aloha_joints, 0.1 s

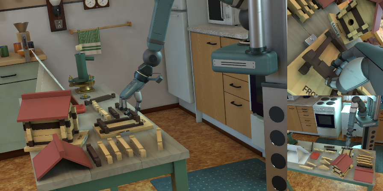R joints -50 45 117 -17 -15, 386 394 57, 10 -12 -99, 47 88 -6, 12, tips 15 34 124, 24 61 125, 6 61 125. Torso joints 657. Base. Camera -899 1505 550, 71 -66 -24, -69 -71 -11
[-0.868, 0.783, 2.049, -0.291, -0.267, 0.12, 0.015, 0.034, 0.124, 0.024, 0.061, 0.125, 0.006, 0.061, 0.125, 0.657, 0.000, 0.000, 0.000]

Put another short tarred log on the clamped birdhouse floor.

[-0.862, 0.783, 2.048, -0.290, -0.272, 0.00, 0.016, 0.044, 0.121, 0.023, 0.055, 0.124, 0.006, 0.056, 0.123, 0.657, 0.000, 0.000, 0.000]
